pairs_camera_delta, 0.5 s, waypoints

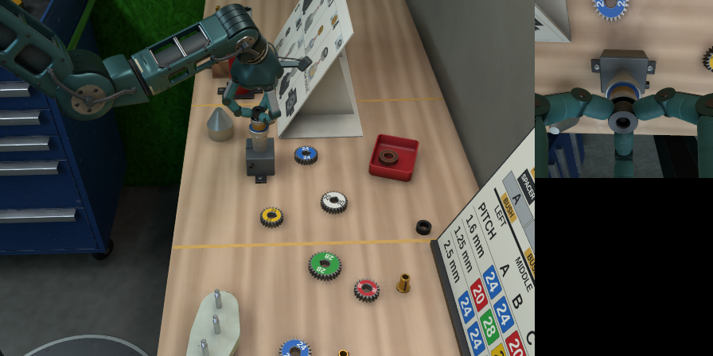R -18 -124 1191, 2 73 68, -46 61 -64, 21, tips 0 -19 136, 16 9 135, -16 9 135. Base. Camera 858, -3 -73 -68

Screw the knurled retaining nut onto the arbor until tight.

position x=+1 y=-1 z=+0 rotation rx=+0.7 ry=+16.2 rz=+14.5 grip=-15 thumb thumb_x=+0 thumb_y=+6 thumb_z=-4 index index_x=-9 index_y=-8 index_z=-6 middle middle_x=+9 middle_y=-8 middle_z=-8 | base forward=+0 left=+0 turn_left=+0.0
